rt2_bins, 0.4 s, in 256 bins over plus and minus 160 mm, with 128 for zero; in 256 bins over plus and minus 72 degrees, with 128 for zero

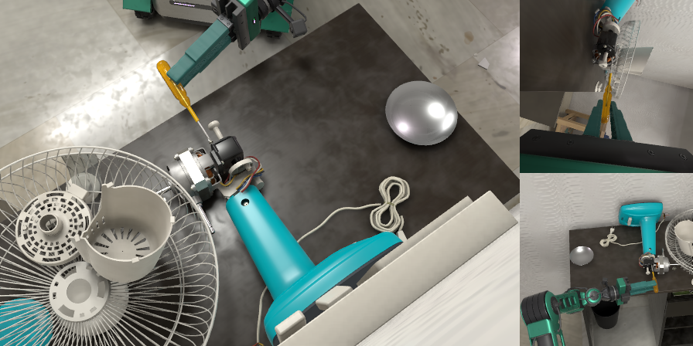R 967 159 80, 83 -55 -14, 16 -1 99, 17. Camera 1404 372 901, -34 -6 -94, -17 98 0

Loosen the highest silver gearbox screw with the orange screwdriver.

0 128 128 128 125 125 129 255
